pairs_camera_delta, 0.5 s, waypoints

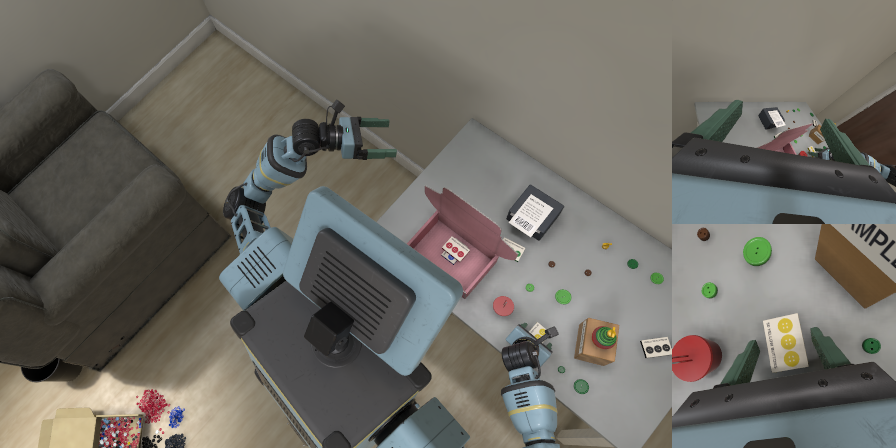R 569 321 1596, 50 -8 86, 70 62 -35, 72. L 132 -219 1423, 99 -1 11, 9 73 -68, 110. Base. Camera 1689, -15 -35 -92

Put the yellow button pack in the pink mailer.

R: position x=+0 y=+1 z=-1 rotation rx=+0.2 ry=+0.1 rz=+0.2 grip=-31 | L: position x=+0 y=+0 z=+0 rotation rx=-0.2 ry=+0.1 rz=+0.0 | base forward=+0 left=+0 turn_left=+0.0
